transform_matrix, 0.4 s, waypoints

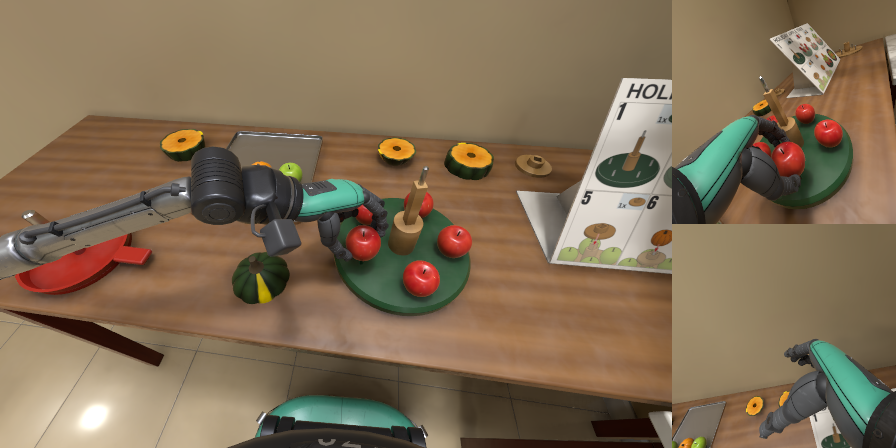R 517 -350 449, 33 71 -62, 91 -40 2, 96, tips 15 -12 123, 21 106 124, 4 106 125, -13 107 122, -28 104 102. L 371 -15 95, -5 -38 -93, -63 73 -26, 47, tips 16 -16 124, 24 -78 125, 6 -78 125, -10 -43 56, -22 -42 51. Base. Head 4 44. Camera 134 6 432, 62 5 -78, 7 -100 -1
right matrix: 0.235 0.915 0.329 0.517 0.578 -0.403 0.709 -0.350 0.781 0.023 -0.624 0.449; gripper: 0.096; thumb: 0.015 -0.012 0.123; index: 0.021 0.106 0.124; middle: 0.004 0.106 0.125; ring: -0.013 0.107 0.122; little: -0.028 0.104 0.102
left matrix: -0.773 -0.632 -0.047 0.371 -0.573 0.728 -0.377 -0.015 0.272 -0.265 -0.925 0.095; gripper: 0.047; thumb: 0.016 -0.016 0.124; index: 0.024 -0.078 0.125; middle: 0.006 -0.078 0.125; ring: -0.010 -0.043 0.056; little: -0.022 -0.042 0.051
base: 0.000 0.000 0.000
head: 0.069 0.774

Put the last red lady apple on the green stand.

right matrix: 0.235 0.915 0.329 0.517 0.578 -0.403 0.709 -0.350 0.781 0.024 -0.624 0.449
left matrix: -0.772 -0.634 -0.046 0.372 -0.574 0.727 -0.378 -0.015 0.273 -0.265 -0.925 0.085; gripper: 0.032; thumb: 0.017 -0.030 0.122; index: 0.024 -0.072 0.125; middle: 0.006 -0.070 0.123; little: -0.021 -0.041 0.052
base: 0.000 0.000 0.001
